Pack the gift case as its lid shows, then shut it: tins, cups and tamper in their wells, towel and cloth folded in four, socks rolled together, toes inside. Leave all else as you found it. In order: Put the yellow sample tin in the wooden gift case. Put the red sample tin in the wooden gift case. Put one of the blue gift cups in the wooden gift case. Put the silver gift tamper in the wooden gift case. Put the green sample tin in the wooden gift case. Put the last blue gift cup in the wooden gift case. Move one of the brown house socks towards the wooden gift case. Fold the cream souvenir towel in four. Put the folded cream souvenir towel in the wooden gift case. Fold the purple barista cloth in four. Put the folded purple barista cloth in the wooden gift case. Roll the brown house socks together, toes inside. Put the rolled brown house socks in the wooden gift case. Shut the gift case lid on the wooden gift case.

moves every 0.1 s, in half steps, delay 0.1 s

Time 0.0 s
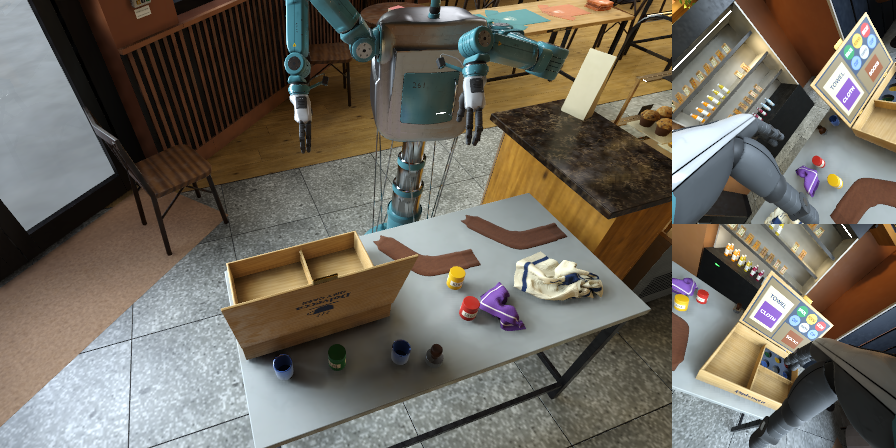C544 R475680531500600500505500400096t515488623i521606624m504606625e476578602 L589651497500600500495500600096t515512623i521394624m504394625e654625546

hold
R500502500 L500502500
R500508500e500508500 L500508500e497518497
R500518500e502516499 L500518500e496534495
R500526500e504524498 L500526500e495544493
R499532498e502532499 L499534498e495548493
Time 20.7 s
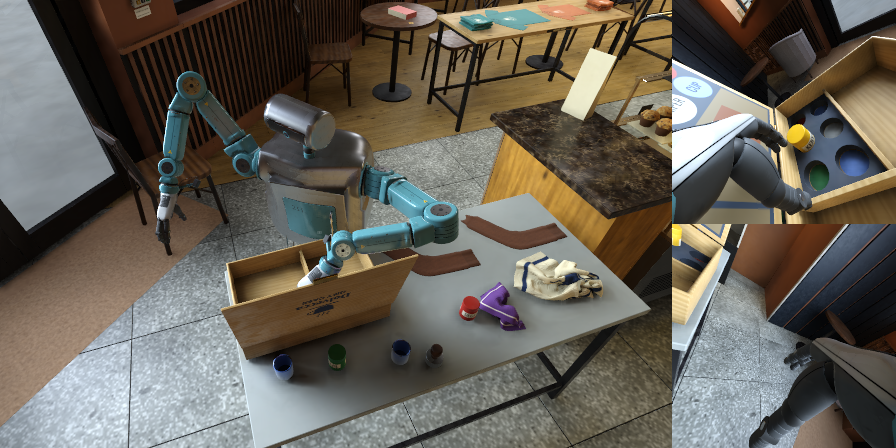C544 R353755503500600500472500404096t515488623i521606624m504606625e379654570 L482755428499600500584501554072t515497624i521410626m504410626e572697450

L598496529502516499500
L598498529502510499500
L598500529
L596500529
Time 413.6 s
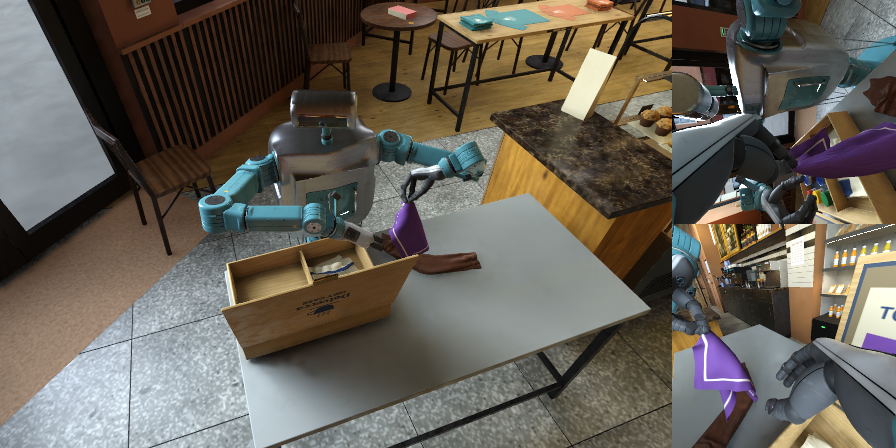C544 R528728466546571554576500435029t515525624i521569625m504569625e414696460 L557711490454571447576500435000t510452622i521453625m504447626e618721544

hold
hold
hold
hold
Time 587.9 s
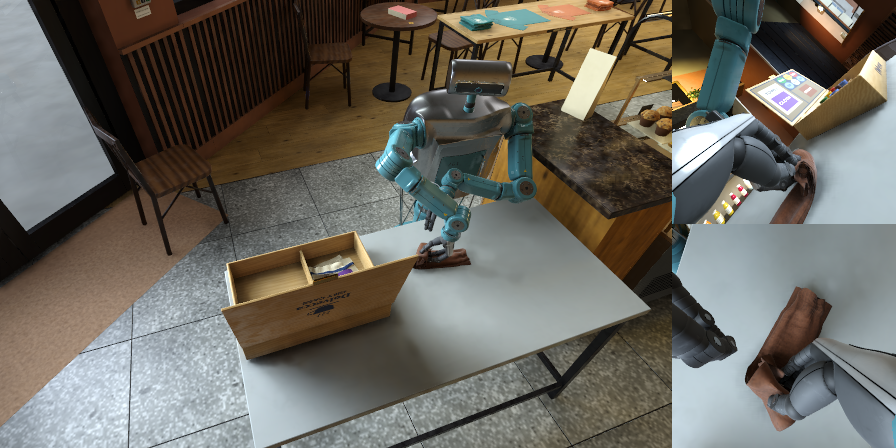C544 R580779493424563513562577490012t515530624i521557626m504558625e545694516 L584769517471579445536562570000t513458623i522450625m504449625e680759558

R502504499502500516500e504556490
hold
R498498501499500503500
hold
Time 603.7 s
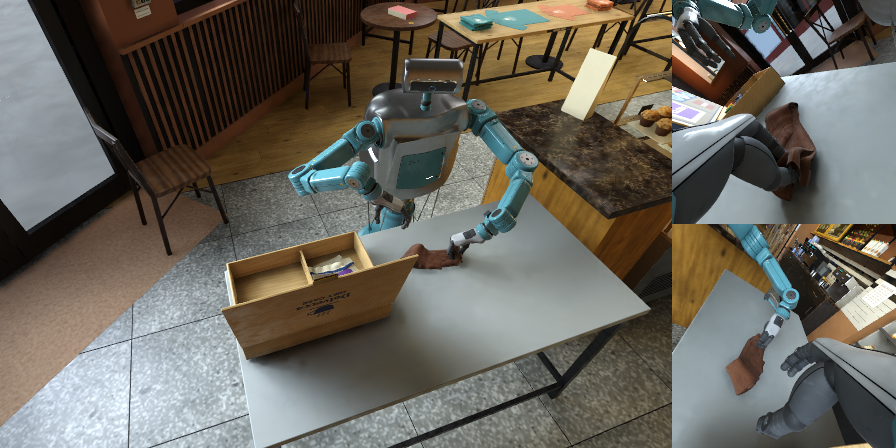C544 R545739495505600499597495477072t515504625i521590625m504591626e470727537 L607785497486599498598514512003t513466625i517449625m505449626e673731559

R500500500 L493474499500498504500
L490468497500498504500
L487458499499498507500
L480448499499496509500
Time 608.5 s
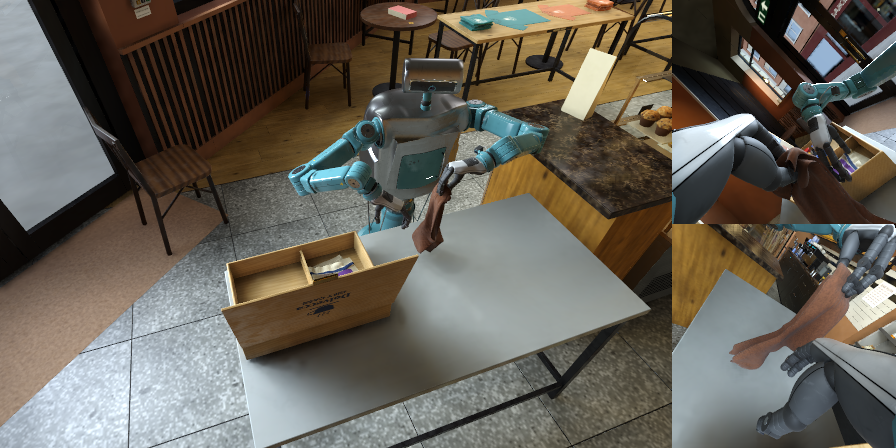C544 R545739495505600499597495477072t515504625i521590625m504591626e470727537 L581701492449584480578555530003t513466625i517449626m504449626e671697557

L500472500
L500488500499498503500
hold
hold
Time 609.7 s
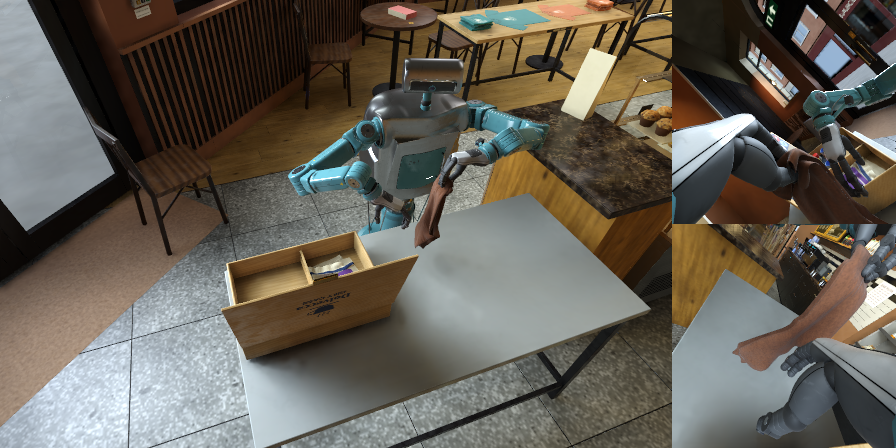C544 R545739495505600499597495477072t515504625i521590625m504591626e470727537 L581694492447582478575558532003t513466625i517449626m504449626e670695557

hold
hold
hold
hold
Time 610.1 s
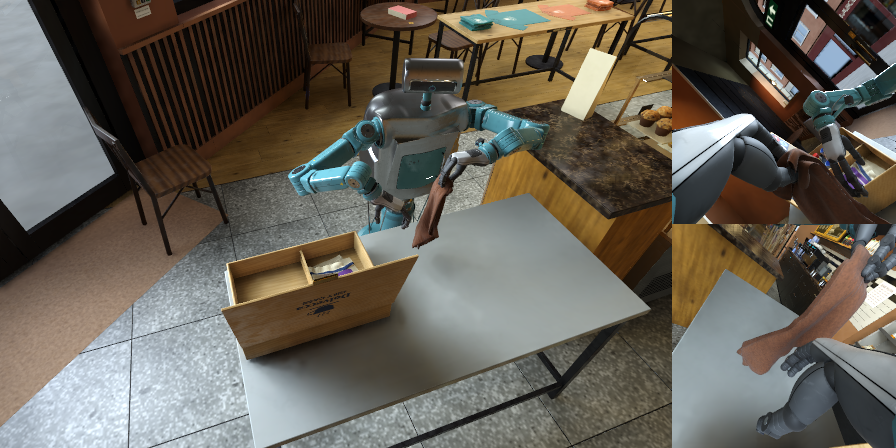C544 R545739495505600499597495477072t515504625i521590625m504591626e470727537 L581694492447582478575558532003t513466625i517449626m504449626e670695557

hold
hold
hold
hold
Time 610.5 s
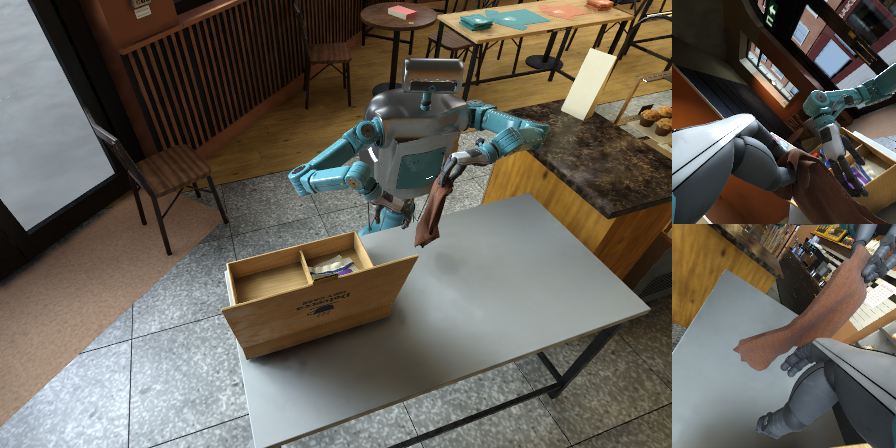C544 R545739495505600499597495477072t515504625i521590625m504591626e470727537 L581694492447582478575558532003t513466625i517449626m504449626e670695557

hold
hold
hold
hold
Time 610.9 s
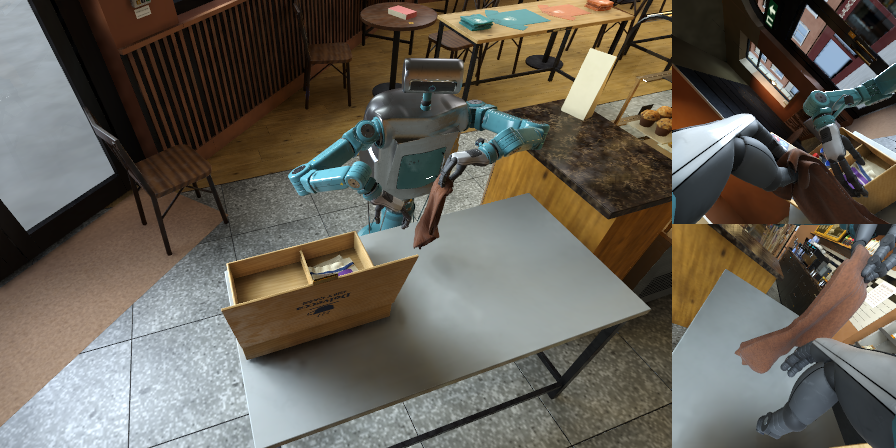C544 R545739495505600499597495477072t515504625i521590625m504591626e470727537 L581694492447582478575558532003t513466625i517449626m504449626e670695557

hold
hold
hold
hold
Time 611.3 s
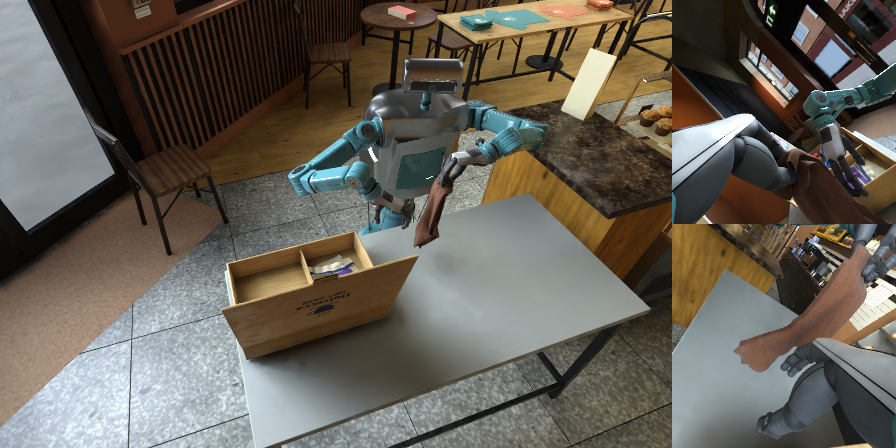C544 R545739495505600499597495477072t515504625i521590625m504591626e470727537 L581694492447582478575558532003t513466625i517449626m504449626e670695557

hold
hold
hold
hold
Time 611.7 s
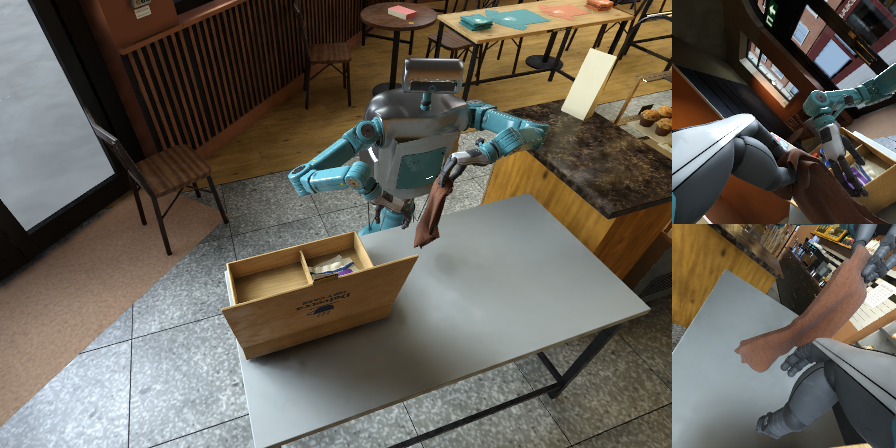C544 R545739495505600499597495477072t515504625i521590625m504591626e470727537 L581694492447582478575558532003t513466625i517449626m504449626e670695557

hold
hold
hold
hold
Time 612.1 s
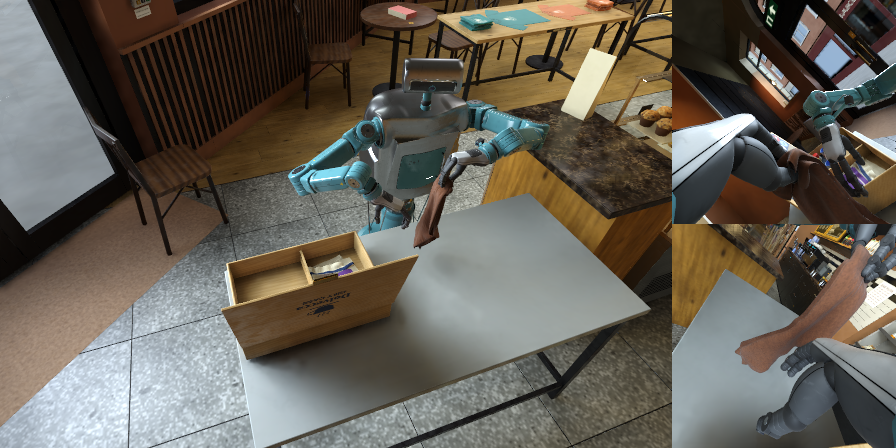C544 R545739495505600499597495477072t515504625i521590625m504591626e470727537 L581694492447582478575558532003t513466625i517449626m504449626e670695557

hold
hold
hold
L502506499
L504514498501498497500
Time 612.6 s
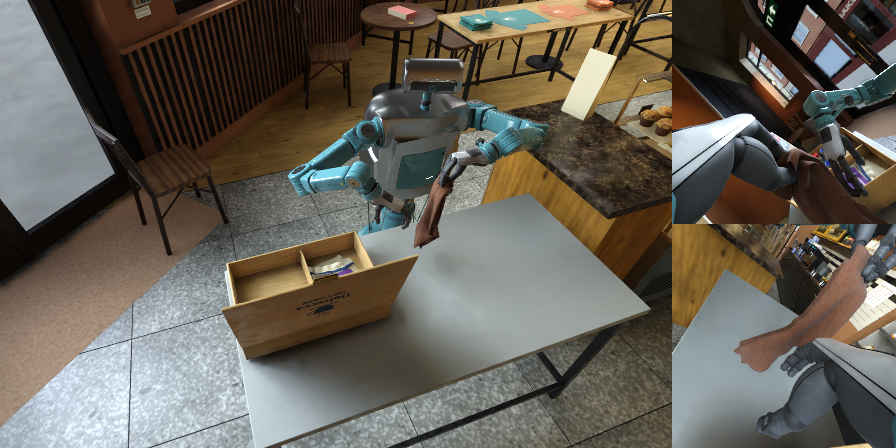C544 R545739495505600499597495477072t515504625i521590625m504591626e470727537 L581694492447582478575558532003t513466625i517449626m504449626e670695557

L509526496
L512534497501496497500
L516542496501494497500
L516546496503494497500e518508508
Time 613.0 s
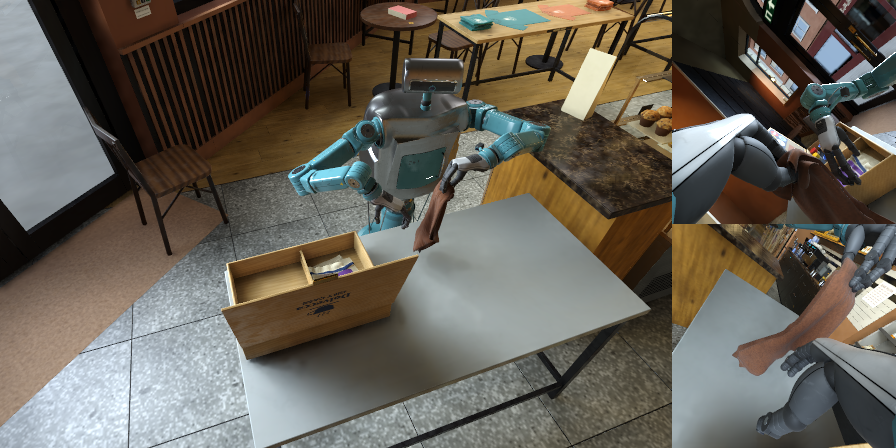C544 R545739494505600499597495477072t515504625i521590625m504591626e470727537 L583701491449583477576556534003t513466625i517449626m504449626e672697557

L516546496503496497500
L516544498500496496500
L520546501502496495500
L526546505503496497500
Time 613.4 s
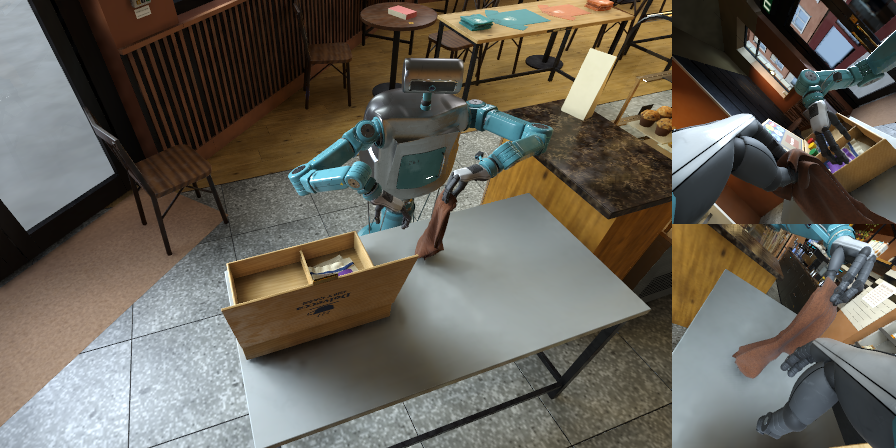C544 R545739495505600499597495477072t515504625i521590625m504591626e470727537 L586711491452585476576553537003t513466625i517449626m504449626e676700559

L530544509501496497500
L533542512501496497500
L534542514503496497500
L534544514502496495500e531508522
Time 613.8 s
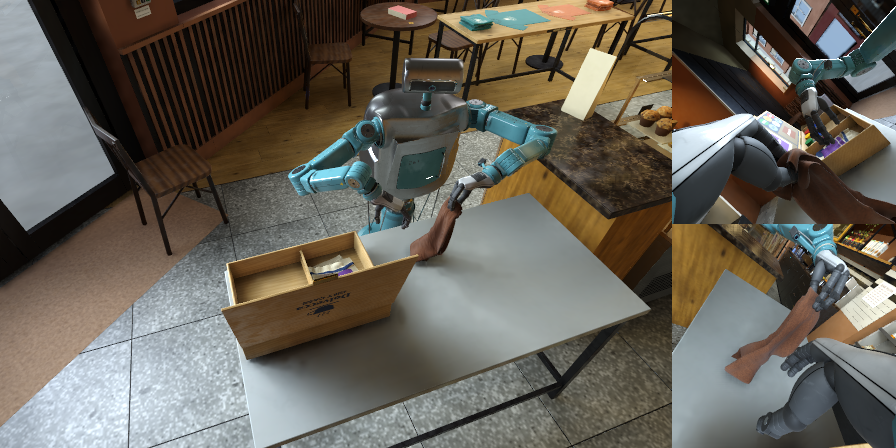C544 R545739495505600499597495477072t515504625i521590625m504591626e470727537 L593720493455586476576551540003t513466625i517449626m504449626e682704562

L536544513502498495500e531510524
L536542513503498497500
L534544514503496497500
L534542514503496497500
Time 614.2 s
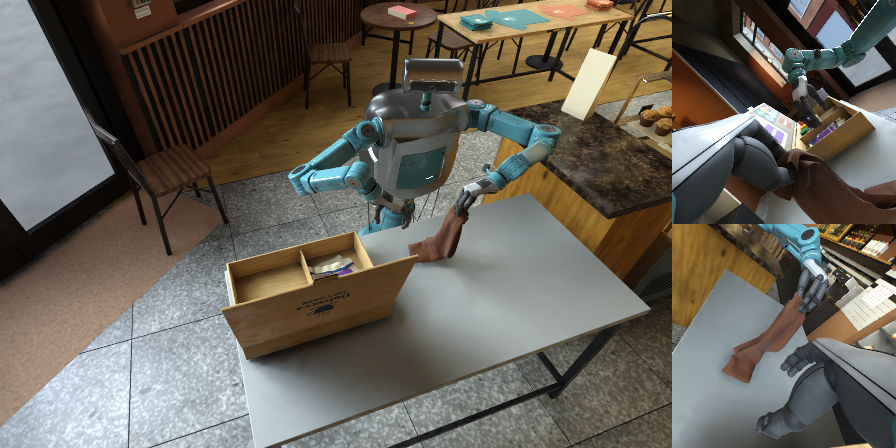C544 R545739494505600499597495477072t515504625i521590625m504591626e470727537 L601730495458588476576548543003t513466625i517449625m505449626e688707566

L534542514503498497500
L535544516503498497500
L535542516503496497500
L537540517502496495500e524510527
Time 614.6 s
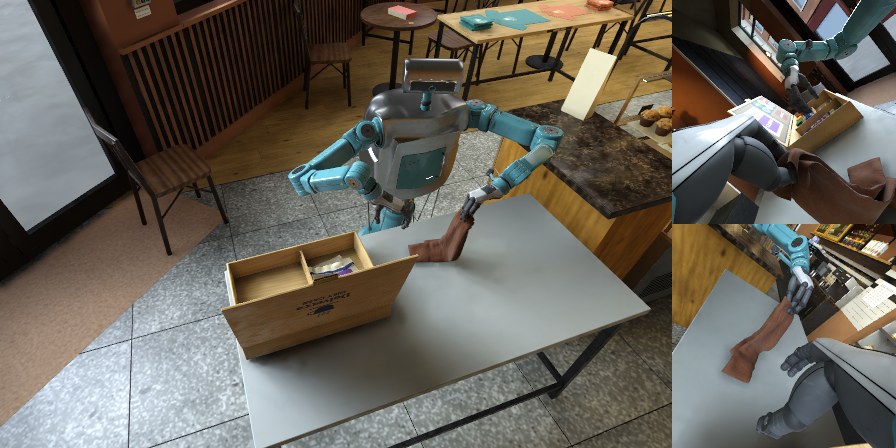C544 R545739494505600499597495477072t515504625i521590625m504591626e470727537 L608739499461589477577546545003t513466625i517449625m505449626e694711571

L536540520e525510529
L536540520503498497500
L535540518503496497500
L536538520
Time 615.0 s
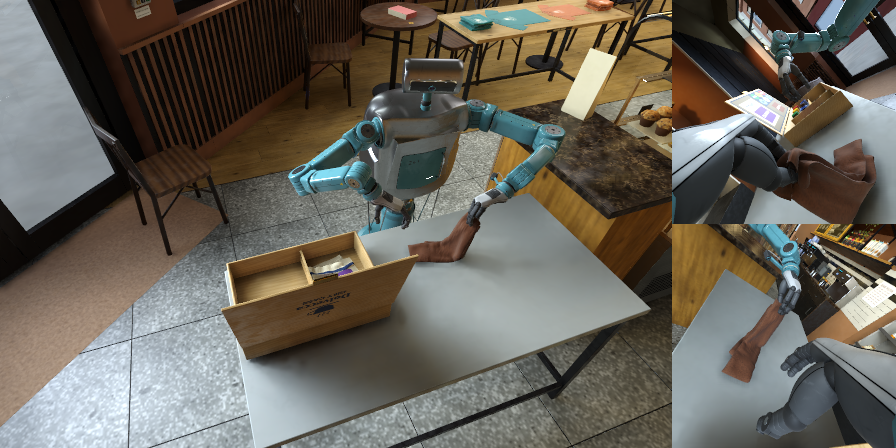C544 R545739494505600499597495477072t515504625i521590625m504591626e470727537 L616748503464590478577543548003t513466625i517449625m505449626e699714577

L536540520503498497500
L536538520503496497500
L536540520503496497500
L536540520503498497500
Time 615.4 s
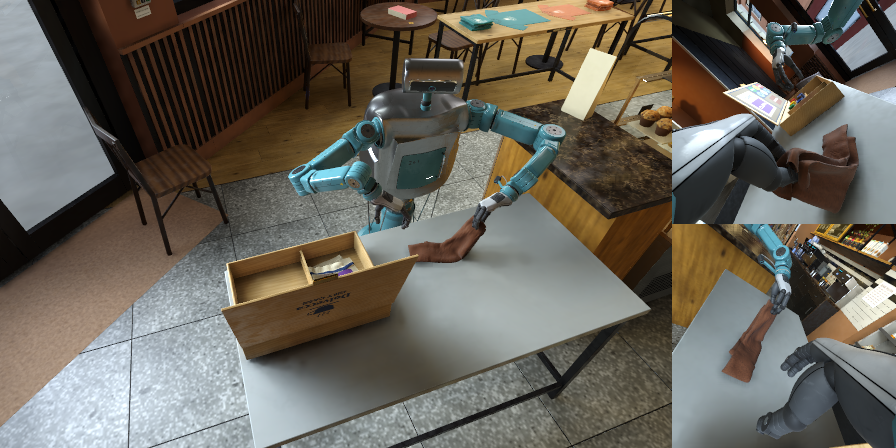C544 R545739494505600499597495477072t515504625i521590625m504591626e470727537 L624756507466591478576541550003t513466625i517449625m505449626e703717583

L536540520503498497500
L536538520503496497500e514508529
L535536518502496495500e513504527
L533536517502498495500e510508524
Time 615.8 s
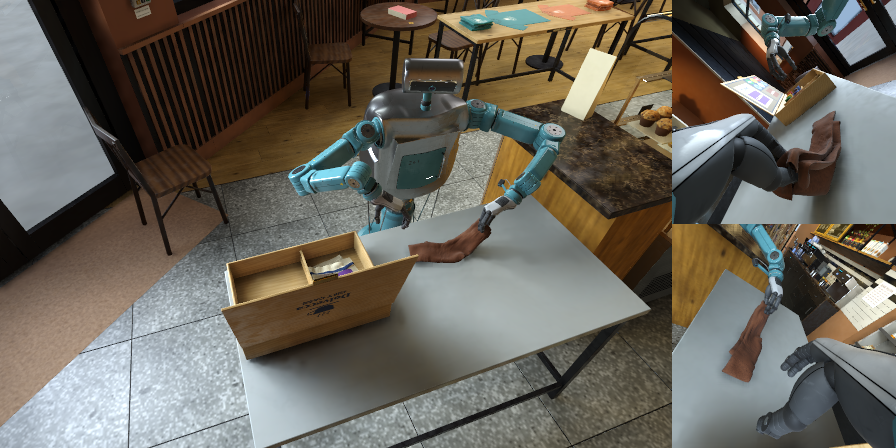C544 R545739494505600499597495477072t515504625i521590625m504591626e470727537 L631764511468592479576538552003t512466625i517449625m505449626e707721590

L531536518503498497500e510508524
L531534518503498497500
L528534516504498494500
L528534516504498494500
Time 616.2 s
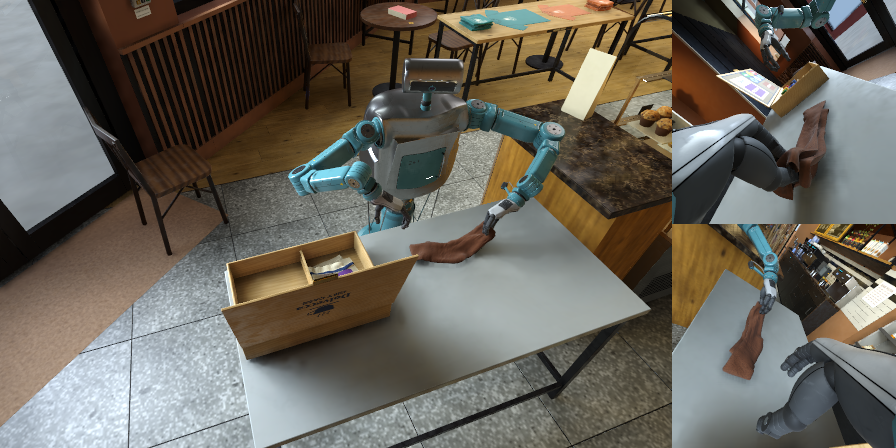C544 R545739495505600499597495477072t515504625i521590625m504591626e470727537 L639772515472594480576534555003t512466625i517449625m505449626e709723595

L528534516504498494500
L530534516
L528532515503498497500
L525530513505498496500
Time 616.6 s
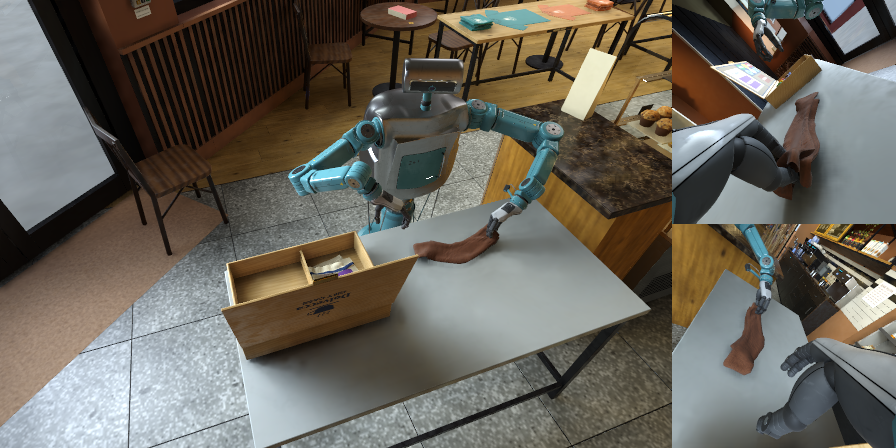C544 R545739495505600499597495477072t515504625i521590625m504591626e470727537 L645780519476595482577530556003t512466625i517449625m505449626e710725599

L520522511
L512514508501500497500
L505506502
hold
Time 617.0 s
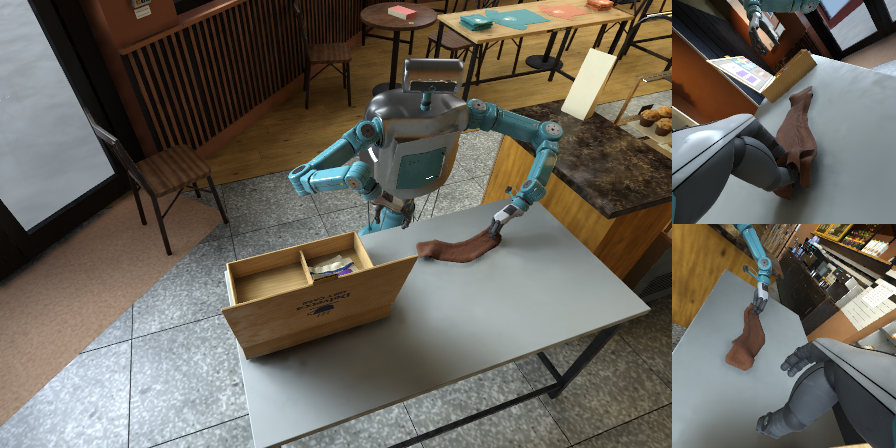C544 R545739495505600499597495477072t515504625i521590625m504591626e470727537 L649784521478596484577528557003t512466625i517449625m505449626e711726602

hold
L500500500
hold
L504500500
L509500501
L518500501501500497500
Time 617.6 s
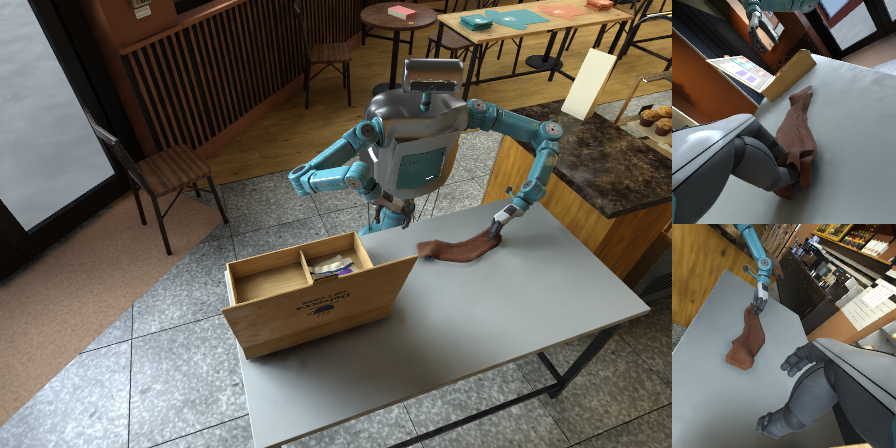C544 R545739495505600499597495477072t515504625i521590625m504591626e470727537 L649784521478596484577527557003t512466625i517449625m505449626e711726602

L525500503503500497500
L529498501503500497500
L529500501503500497500
L529500503503500497500
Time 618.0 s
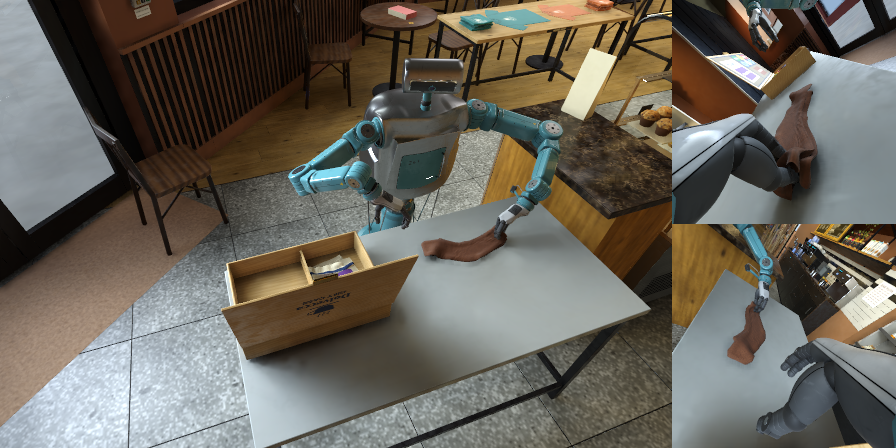C544 R545739495505600499597495477072t515504625i521590625m504591626e470727537 L654784521480597485578525558003t512466625i517449625m505449626e711726603

L529500503503500497500
L531498502502500495500
L531500502503500497500
L531498502503500497500e502492506
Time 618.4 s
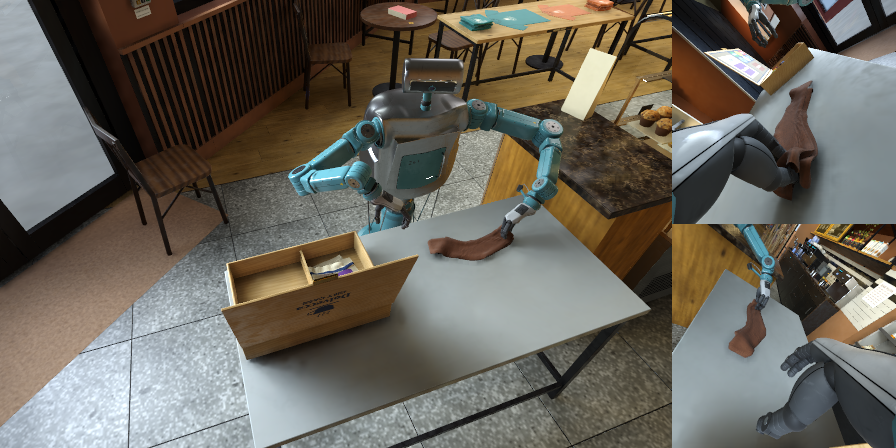C544 R545739495505600499597495477072t515504625i521590625m504591626e470727537 L662784522483598487579522558003t512466625i517449625m505449626e712725605

L531500502503498497500e502490506
L530498500502500495500e502492506
L529500503503500497500e502494504
L531500502503500497500
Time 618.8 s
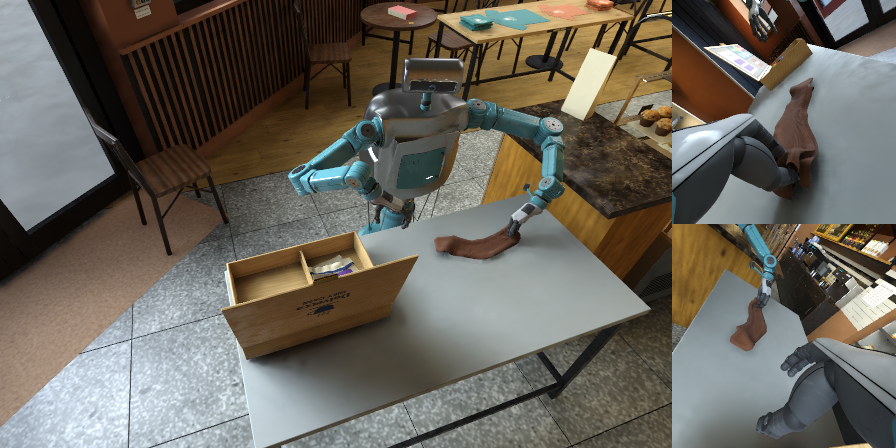C544 R545739495505600499597495477072t515504625i521590625m504591626e470727537 L668784522485598489579518559003t512466625i517449625m505449626e712724606

L531500502503500497500
L529500501503500497500
L527500502503500497500
L520500502503500497500
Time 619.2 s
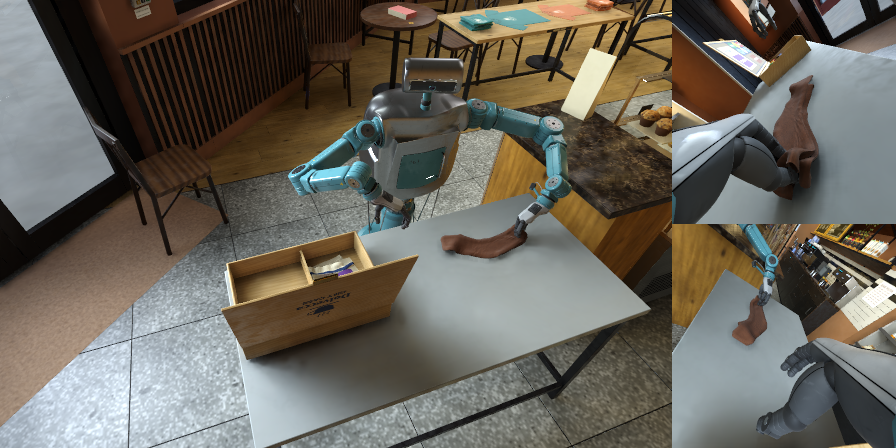C544 R545739494505600499597495477072t515504625i521590625m504591626e470727537 L675784523487599491579516559003t512467625i517449625m505449626e712723607

L513498501
hold
hold
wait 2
L492492497498500501500
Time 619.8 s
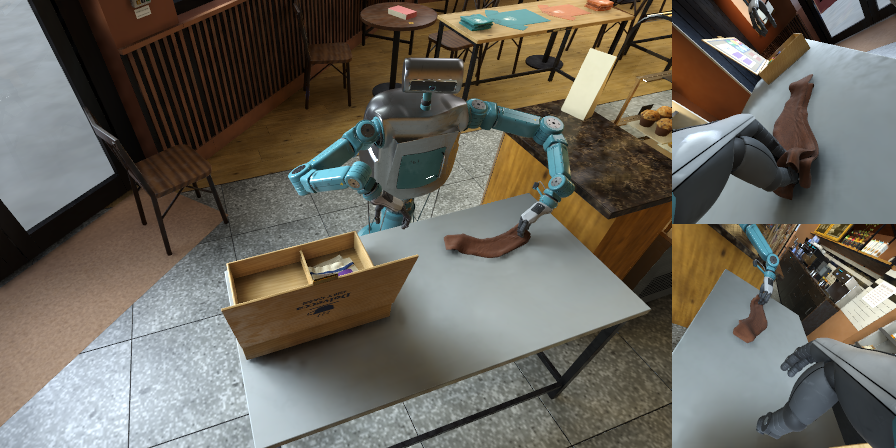C544 R545739495505600499597495477072t515504625i521590625m504591626e470727537 L677783523489599492579514559003t512467625i517449625m505449626e712723607

L482480494497500503500
L470462491496502506500
L460446486495504509500
L450436484493506509500
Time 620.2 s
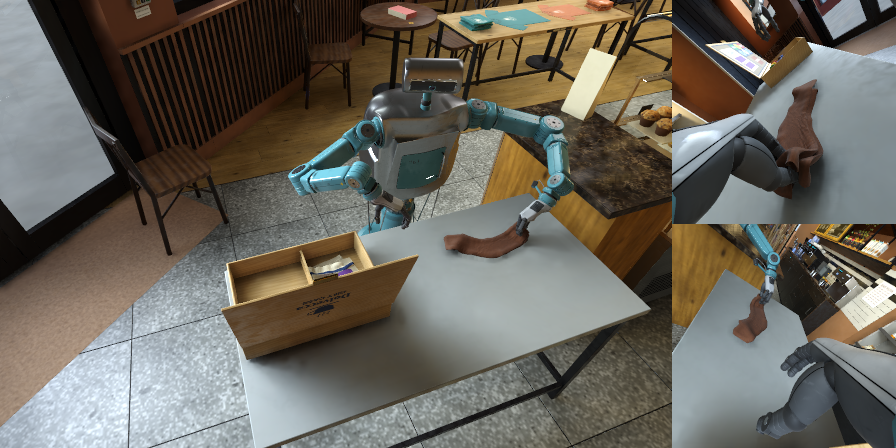C544 R545739495505600499597495477072t515504625i521590625m504591626e470727537 L675781522487599490579516559003t512467625i517449625m505449626e713722607

L447432483492504512500
L447430483492504512500e498482486
L445430482492504512500e498482484
L444432480492504512500e495484476
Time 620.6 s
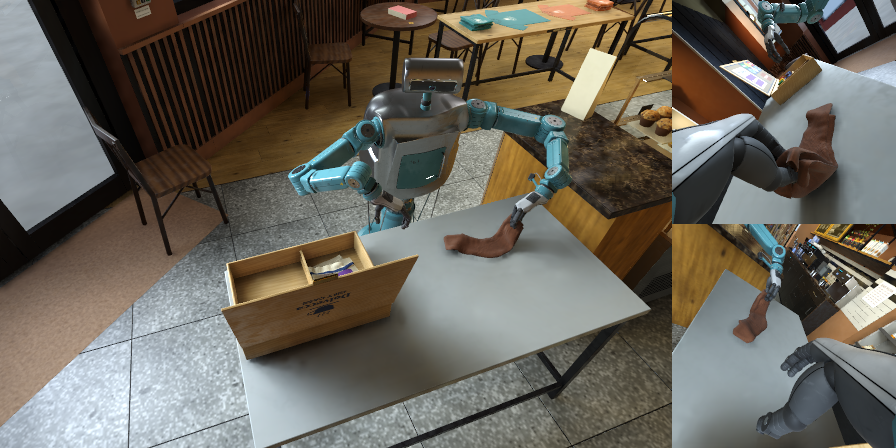C544 R545739495505600499597495477072t515504625i521590625m504591626e470727537 L662765518478596485580526554003t513466625i517449625m505449626e712719604

L444432480494504511500
L441436479495504509500
L439438478495504509500
L438438476495504509500
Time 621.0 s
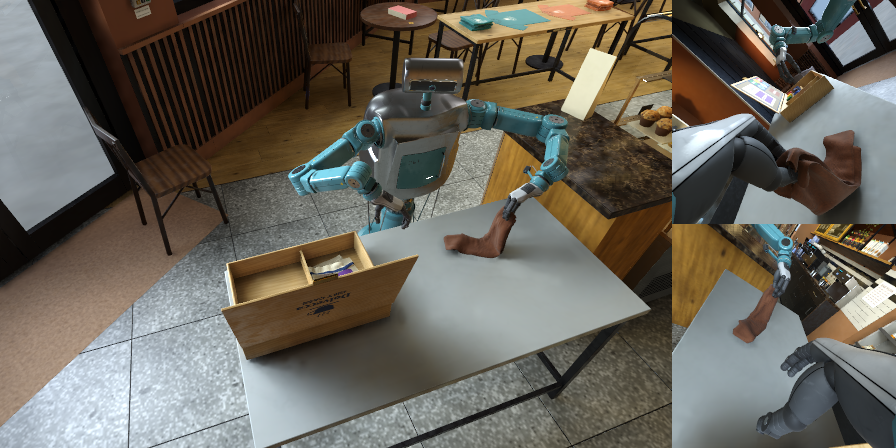C544 R545739495505600499597495477072t515504625i521590625m504591626e470727537 L650750514471594481579535551003t513466625i517449625m505449626e711716598

L438440476494504507500
L437440474496502506500e481472458
L437440474497502508500e478470457
L438440476497504508500e477474460
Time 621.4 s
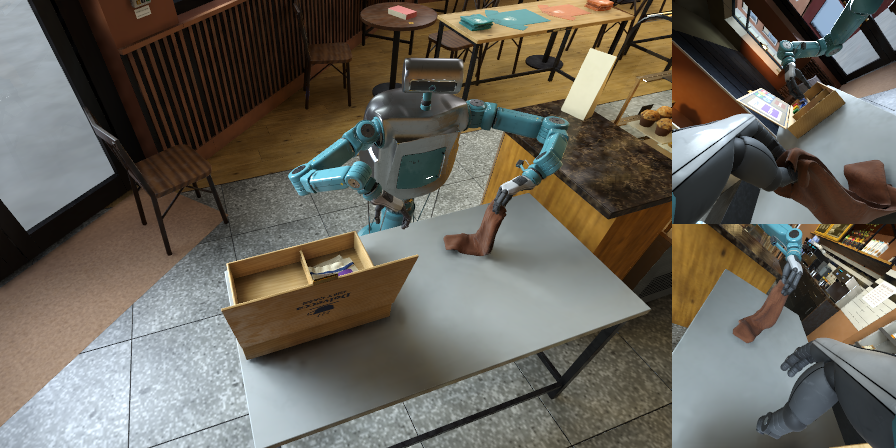C544 R545739495505600499597495477072t515504625i521590625m504591626e470727537 L636737508465591479578540547003t513466625i517449625m505449626e707711589

L440440475494502507500
L438440476494502507500
L438440476496502506500
L438442476497504508500
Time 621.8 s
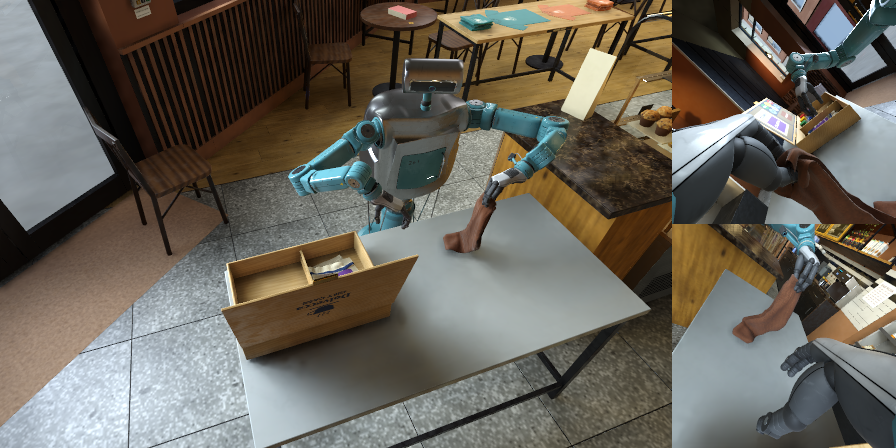C544 R545739495505600499597495477072t515504625i521590625m504591626e470727537 L623724503460589477577546544003t513466625i517449625m505449626e701706580

L440444475497504508500e463472463
L443452476496502506500
L445456477495500504500
L446462479497502503500
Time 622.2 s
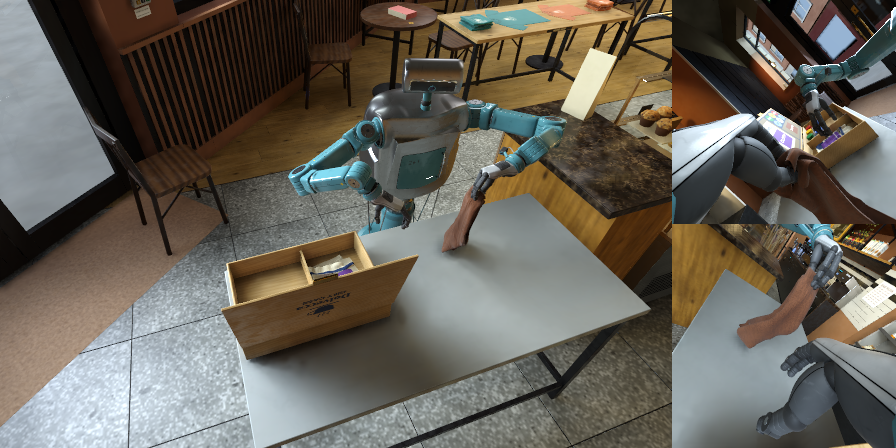C544 R545739495505600499597495477072t515504625i521590625m504591626e470727537 L609712498456587476576550541002t513466625i517449625m505449626e693700571

L449462480498502505500
L449464480498502505500
L449462480498500505500
L446462479497500503500
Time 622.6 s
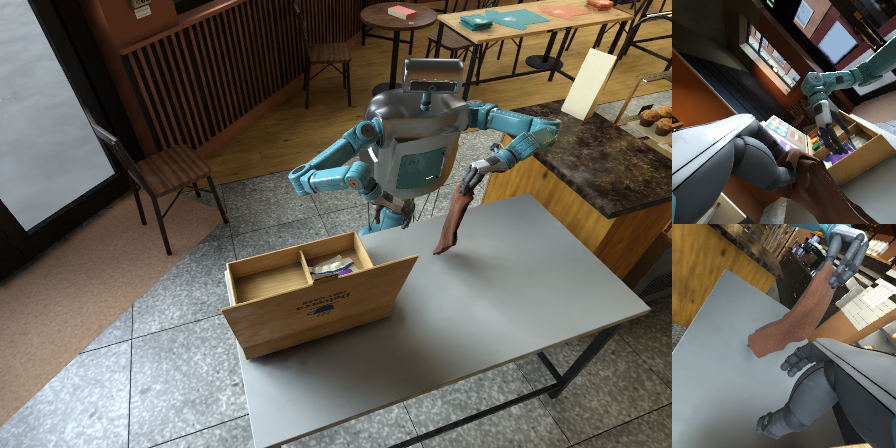C544 R545739494505600499597495477072t515504625i521590625m504591626e470727537 L599705494453585476575553540002t513466625i517449625m505449626e684696564

L446462479495502504500e451476477
L449466480
L456468481498500505500
L467476488
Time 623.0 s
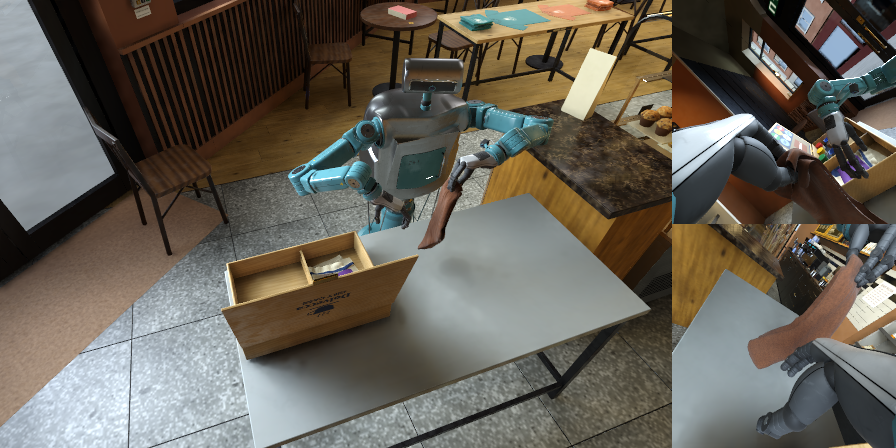C544 R545739495505600499597495477072t515504625i521590625m504591626e470727537 L586696489451583475574556538002t513466625i517449625m505449626e673692559

L480484493499500503500
L490492497
L497498499498500501500
hold
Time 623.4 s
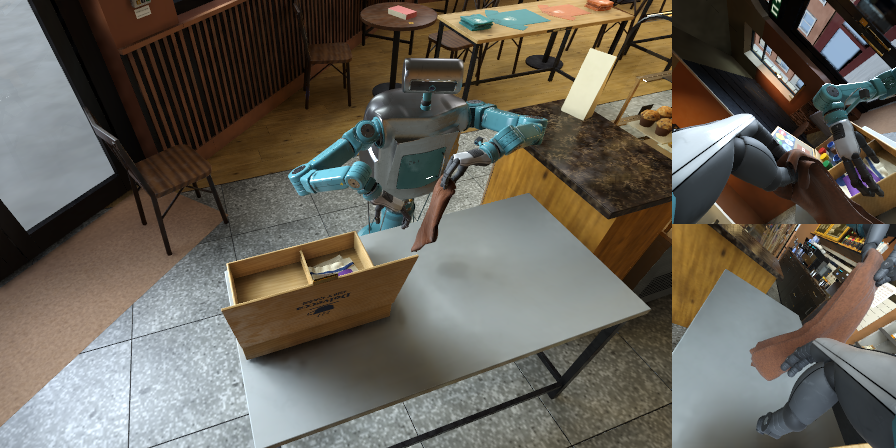C544 R545739495505600499597495477072t515504625i521590625m504591626e470727537 L581692487449582475573557537002t513466625i517449625m505449626e668690557

hold
hold
hold
hold
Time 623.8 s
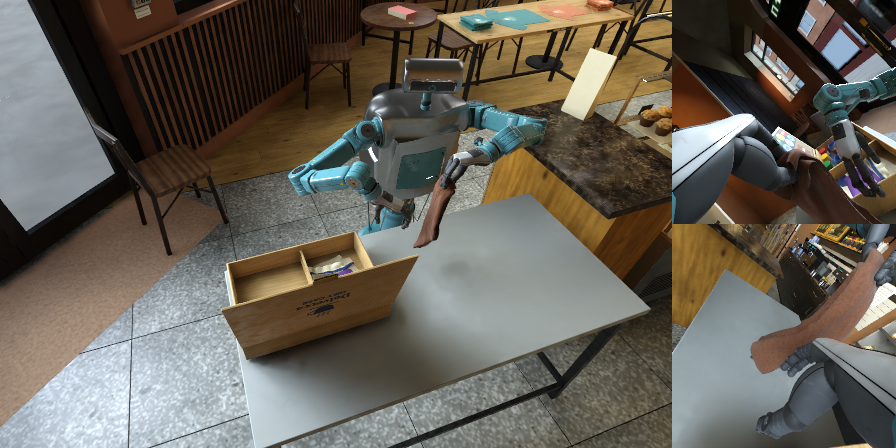C544 R545739495505600499597495477072t515504625i521590625m504591626e470727537 L581692487449582474573557537002t513466625i517449625m505449626e668691557

hold
hold
hold
hold
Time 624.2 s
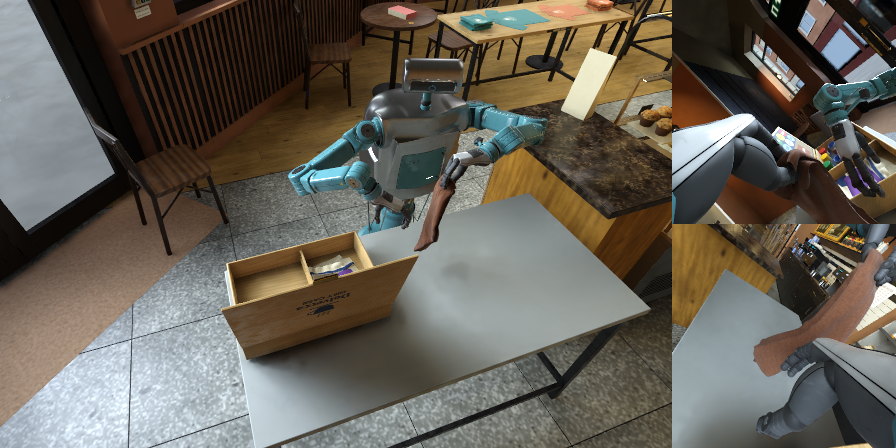C544 R545739495505600499597495477072t515504625i521590625m504591626e470727537 L581692487449582474573557537002t513466625i517449625m505449626e668691557

hold
hold
hold
hold
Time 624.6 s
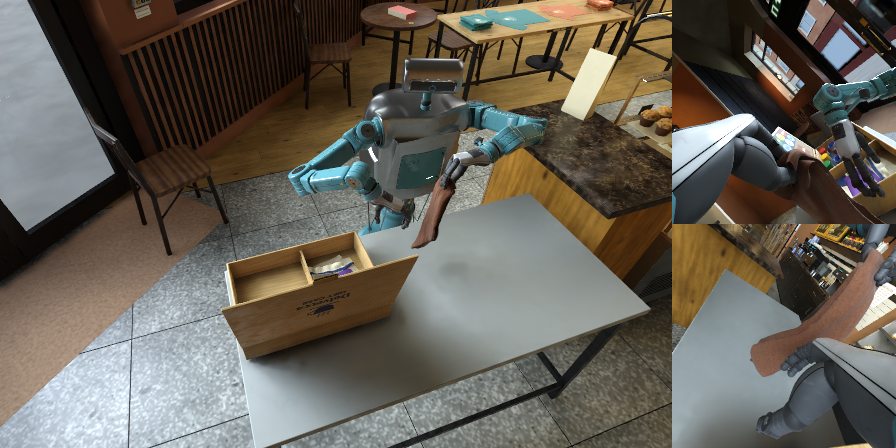C544 R545739495505600499597495477072t515504625i521590625m504591626e470727537 L581692487449582474573557537002t513466625i517449625m505449626e668691557

hold
hold
hold
hold
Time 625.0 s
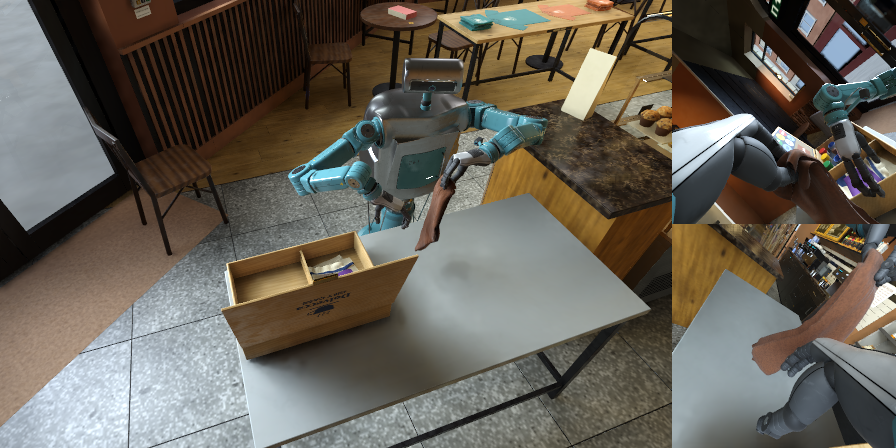C544 R545739495505600499597495477072t515504625i521590625m504591626e470727537 L581692487449582474573557537002t513466625i517449625m505449626e668691557

hold
hold
hold
hold
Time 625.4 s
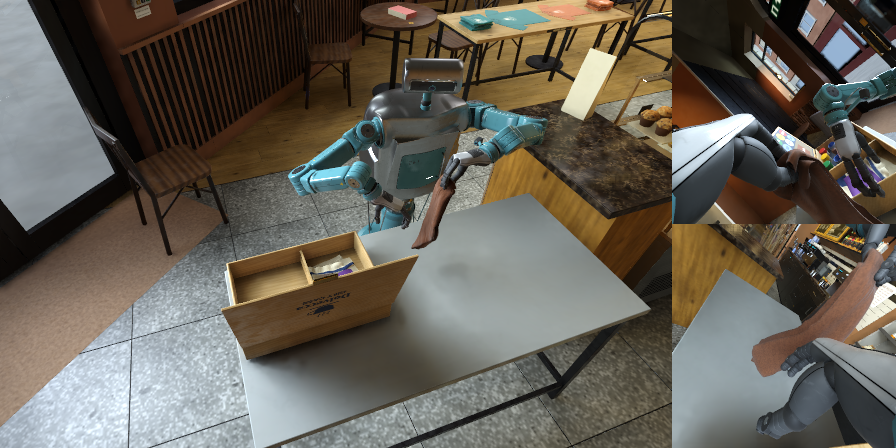C544 R545739495505600499597495477072t515504625i521590625m504591626e470727537 L581692487449582474573557537002t513466625i517449625m505449626e668691557

hold
hold
hold
hold
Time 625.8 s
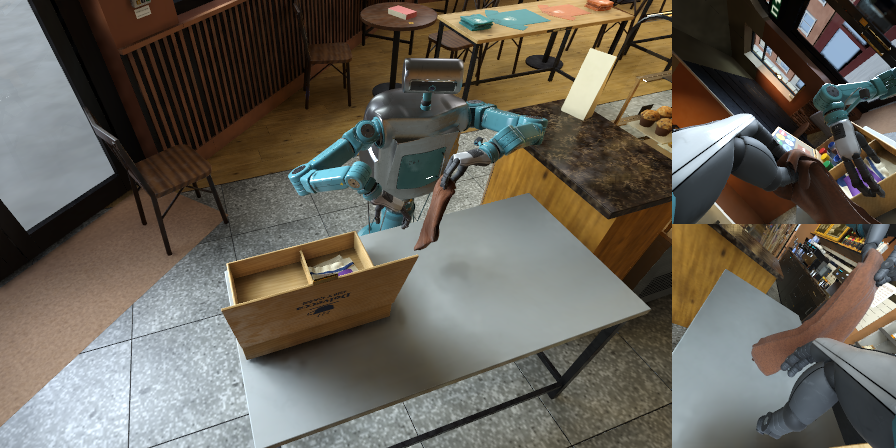C544 R545739495505600499597495477072t515504625i521590625m504591626e470727537 L581692487449582474573557537002t513466625i517449625m505449626e668691557

hold
hold
hold
hold
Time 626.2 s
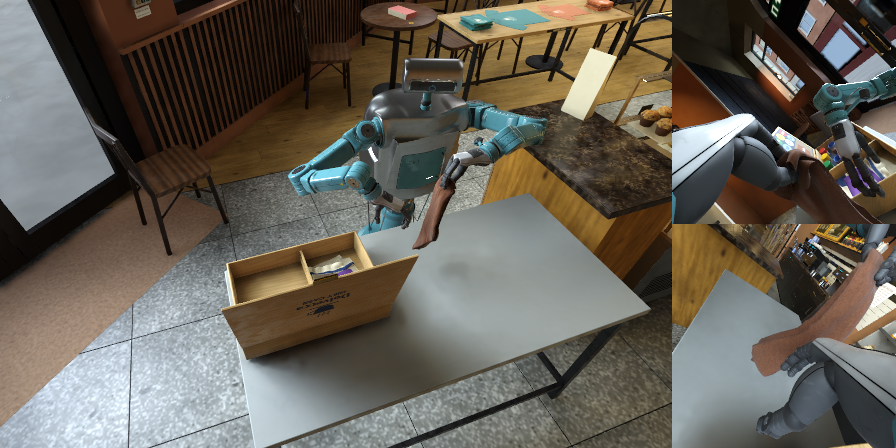C544 R545739495505600499597495477072t515504625i521590625m504591626e470727537 L581692487449582474573557537002t513466625i517449625m505449626e668691557

hold
hold
hold
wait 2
Le496526491
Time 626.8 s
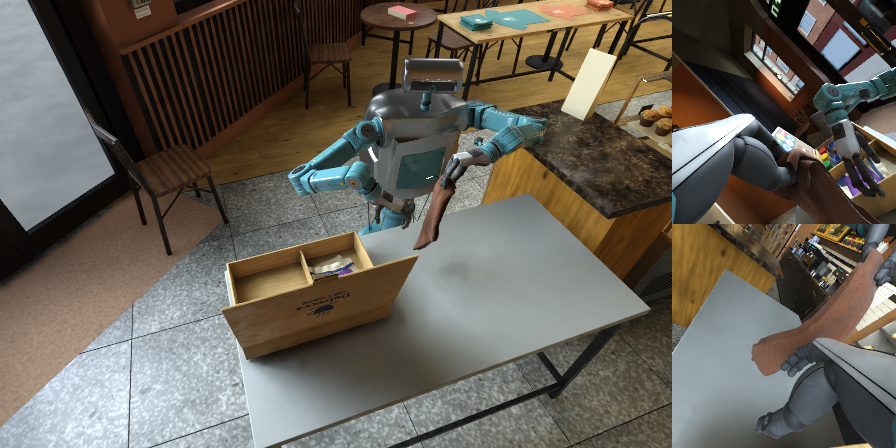C544 R545739495505600499597495477072t515504625i521590625m504591626e470727537 L581692487449582474573557537002t513466625i517449625m505449626e668691557

Le491542484
Le486544482
Le485540485
Le481542484
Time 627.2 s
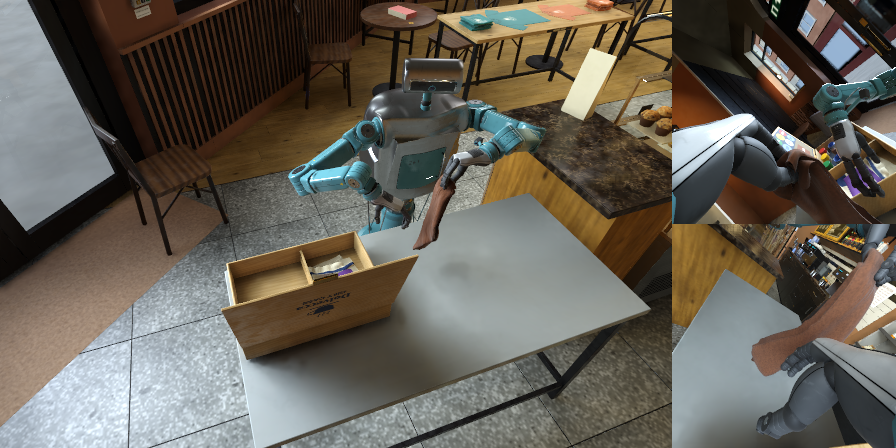C544 R545739494505600499597495477072t515504625i521590625m504591626e470727537 L581692487449582474573557537002t513466625i517449625m505449626e666697555

Le482536488
L497504503500496500500
L494508507502488499500
L491514510503478497500
